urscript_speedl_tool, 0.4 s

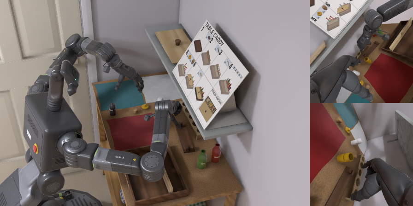R 139 1357 1501, 51 86 8, -12 -3 99, 60, tips 15 -5 124, 15 99 126, 6 43 74, -10 40 66, -21 39 60. L -102 1224 1566, 0 100 0, -100 0 9, 96, tips 15 12 123, 21 -106 124, 4 -106 125, -13 -107 122, -28 -104 102. Base. Camera 1468, 1 64 77, 100 -2 0

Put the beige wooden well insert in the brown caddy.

speedl(in_tool([-0.050, 0.094, 0.093, -0.07, 0.04, -0.19]), a=5) # right
rq_move(93) # right
set_thumb([0.000, 0.000, 0.000]) # right
set_index([0.000, 0.000, 0.000]) # right
set_middle([0.000, 0.000, 0.000]) # right
set_ring([0.000, 0.000, 0.000]) # right
set_little([0.000, 0.000, 0.000]) # right
speedl(in_tool([-0.001, 0.000, 0.000, 0.00, 0.00, 0.00]), a=5) # left
rq_move(0) # left
set_thumb([0.000, 0.000, 0.000]) # left
set_index([0.000, 0.000, 0.000]) # left
set_middle([0.000, 0.000, 0.000]) # left
set_ring([0.000, 0.000, 0.000]) # left
set_little([0.000, 0.000, 0.000]) # left
set_base([0.000, 0.000, 0.000])
